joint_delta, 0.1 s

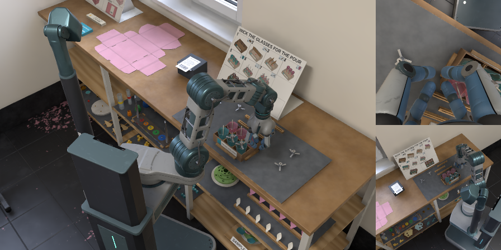R joints 78 -46 8 117 0 56 -84, 370 -337 112, 0 0 -100, 62 78 0, 21, tips 0 -20 157, 20 0 157, 0 20 157, -20 0 157. Torso joints 540. Base. Camera -783 -666 1385, 62 35 -70, 46 -89 -4

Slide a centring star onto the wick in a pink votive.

R505575609420502469501501t500500500i500500500m500500500r500500500 B500500500
